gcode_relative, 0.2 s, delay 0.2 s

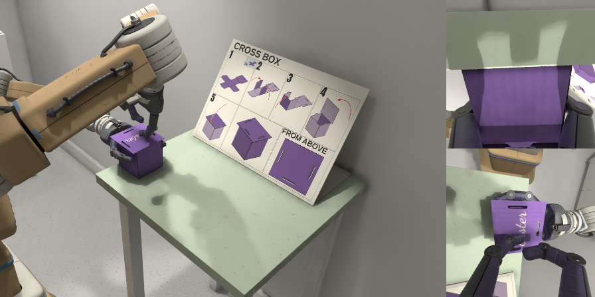R 457 -79 899, 0 27 -96, -2 96 27, 0, tips 0 -1 145, 0 11 108. L 446 -103 856, 2 -100 0, 100 2 -1, 87, tips 0 52 146, 0 -52 146. Base. Camera -85 -808 1454, 64 54 -55, 68 -73 7

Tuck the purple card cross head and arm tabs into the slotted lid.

T1 G91 G1 X-0.1 Y1.2 Z1.3 A0.0 B0.0 C0.0 S12.4
T2 G91 G1 X0.0 Y0.0 Z0.0 A0.0 B0.0 C0.0 S83.0
